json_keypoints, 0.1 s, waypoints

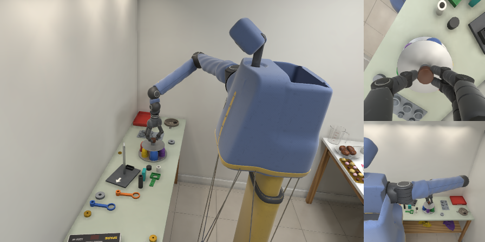R 549 -528 922, 0 0 -100, 88 48 0, 28, tips 0 -25 176, 15 23 178, -15 26 177. Base. Camera 406 1218 1979, -3 -89 -46, -100 -1 8
{"arm": {"points": [548.6, -528.1, 1041.6, 527.9, -539.6, 921.6, 569.7, -516.9, 921.7], "thumb": [0.0, -25.4, 175.6], "index": [15.2, 23.5, 178.2], "middle": [-15.2, 25.8, 177.3]}, "base": [0.0, 0.0, 0.000]}

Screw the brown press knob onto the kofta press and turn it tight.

{"arm": {"points": [547.8, -529.2, 1040.0, 532.0, -533.5, 920.0, 564.0, -524.4, 920.1], "thumb": [0.0, -2.7, 167.0], "index": [15.2, 4.6, 171.8], "middle": [-15.2, 6.0, 170.4]}, "base": [-0.1, 0.7, 0.000]}
